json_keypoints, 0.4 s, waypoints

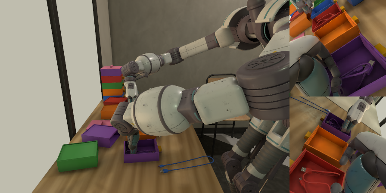R 687 -56 95, -2 0 -100, 2 100 0, 29, tips 24 24 133, 25 92 135, 9 54 93. L 670 236 16, 0 0 -100, -8 100 0, 0, tips 24 -45 134, 28 -65 136, 9 -55 81. Base. Camera 591 970 509, 3 -95 -31, -100 -2 -3
{"right": {"points": [688.8, -55.8, 214.7, 686.5, -80.3, 94.7, 687.4, -31.4, 94.7], "thumb": [24.3, 23.9, 133.4], "index": [24.7, 92.3, 135.5], "middle": [8.8, 54.0, 92.9]}, "left": {"points": [670.4, 236.1, 136.3, 669.2, 246.0, 16.3, 670.9, 226.0, 16.3], "thumb": [24.0, -45.4, 133.6], "index": [28.2, -64.8, 135.6], "middle": [8.7, -55.5, 80.7]}, "base": [0.0, 0.0, 0.000]}

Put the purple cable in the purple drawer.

{"right": {"points": [688.8, -55.8, 214.8, 686.5, -80.4, 94.9, 687.4, -31.3, 94.9], "thumb": [24.3, 23.4, 133.7], "index": [24.6, 92.5, 135.5], "middle": [8.8, 54.8, 92.5]}, "left": {"points": [670.3, 235.6, 147.6, 669.3, 245.5, 27.6, 670.9, 225.6, 27.6], "thumb": [25.1, -49.5, 131.9], "index": [28.8, -60.8, 133.5], "middle": [8.7, -55.5, 80.6]}}
